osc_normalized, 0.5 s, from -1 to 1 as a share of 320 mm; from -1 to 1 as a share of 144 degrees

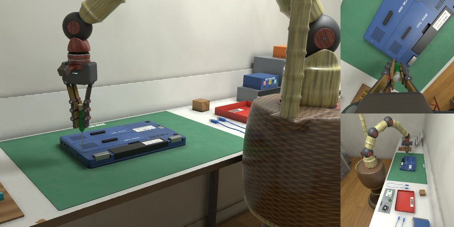R 469 516 130, 1 0 -100, -81 -59 0, 13. Base. Camera -498 965 448, 74 -61 -27, -63 -78 2

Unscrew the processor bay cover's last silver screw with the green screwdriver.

[0.012, -0.016, 0.043, 0.000, 0.000, 0.000, 1.00, 0.000, 0.000, 0.000]
